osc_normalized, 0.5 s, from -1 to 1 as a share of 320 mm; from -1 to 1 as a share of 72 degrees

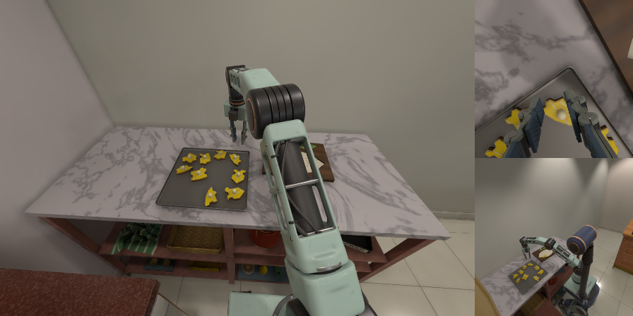R 665 175 104, 7 -3 -100, -37 -93 0, 32. Base. Camera 3 140 583, 74 5 -67, 6 -100 0

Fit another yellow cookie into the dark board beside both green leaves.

[-0.108, 0.373, -0.049, 0.022, 0.030, -0.292, 0.54, 0.000, 0.000, 0.000]
